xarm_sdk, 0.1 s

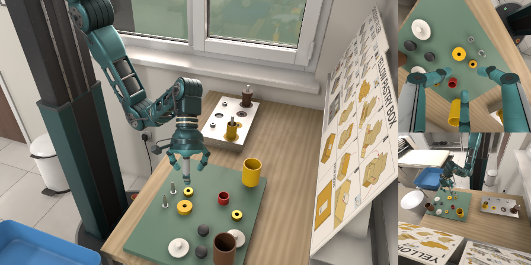R 474 -150 160, 0 0 -100, -41 91 0, 58, tips 0 -37 152, 32 19 152, -33 19 153. Base. Camera 793 -720 810, -35 71 -61, 90 44 -1
arm.set_servo_cartesian([474.0, -149.6, 159.7, -179.9, -0.3, -155.9])
arm.set_gripper_position(336)
arm.move_thumb(0.0, -37.5, 152.1)
arm.move_index(32.3, 18.7, 152.5)
arm.move_middle(-32.7, 18.9, 152.9)
base.move(0.0, 0.0, 0.0)

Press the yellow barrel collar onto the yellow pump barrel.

arm.set_servo_cartesian([474.3, -175.9, 112.5, -179.7, -0.3, -159.9])
arm.set_gripper_position(337)
arm.move_thumb(0.0, -37.6, 152.0)
arm.move_index(32.4, 18.3, 151.8)
arm.move_middle(-32.4, 19.1, 152.9)
